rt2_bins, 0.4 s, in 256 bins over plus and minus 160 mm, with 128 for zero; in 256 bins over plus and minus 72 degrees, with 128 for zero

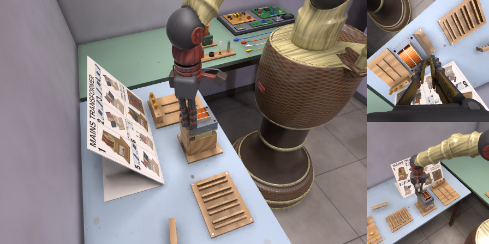R 574 247 182, 0 -1 -100, 45 89 -1, 12. Base. Camera 669 705 680, -11 -67 -73, -97 22 -6

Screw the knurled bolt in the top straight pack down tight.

0 128 128 128 128 128 41 255 128 128 128
